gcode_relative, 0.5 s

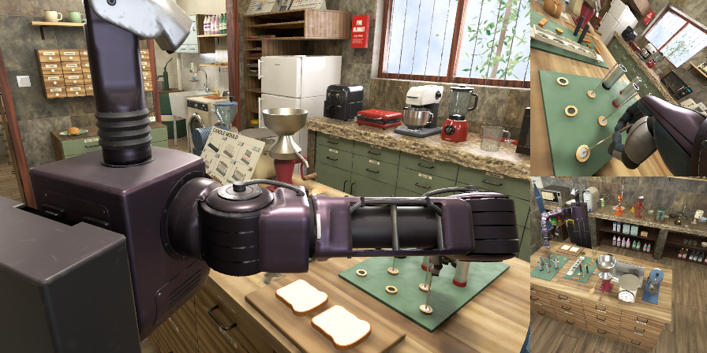R 583 -379 1026, 9 2 -100, 98 15 9, 0, tips 15 31 90, 16 44 91, 6 37 56, -8 34 51, -18 34 45. Base. Camera -278 -389 1537, 83 45 -33, 47 -88 -1

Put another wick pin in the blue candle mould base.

G91 G1 X-10.0 Y65.1 Z72.1 A-0.4 B0.3 C0.0 S0.0
M100 (ring) 0.0 0.9 -1.2
